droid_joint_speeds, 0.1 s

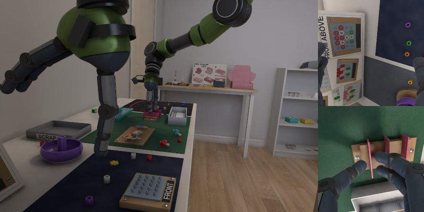R joints 25 15 58 30 -90 58, 482 -363 47, 0 -10 -99, 4 -99 10, 13, tips 0 -15 145, 12 14 147, -12 14 147. L joints 8 -9 105 -1 -105 -8, 451 265 162, 50 0 -87, -87 0 -50, 126, tips 0 75 145, 12 -74 147, -12 -74 147. Torso joints 832. Base. Camera 257 520 233, 21 -96 -19, -97 -22 4

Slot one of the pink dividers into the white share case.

[0.00, 0.02, -0.08, 0.00, 0.05, -0.03, 0.90, 0.000, 0.000, 0.000, 0.000, 0.000, 0.000, 0.000, 0.000, 0.000, 0.00, -0.01, 0.01, 0.00, 0.00, 0.00, 0.00, 0.000, 0.000, 0.000, 0.000, 0.000, 0.000, 0.000, 0.000, 0.000, 0.000, 0.000, 0.000, 0.00]
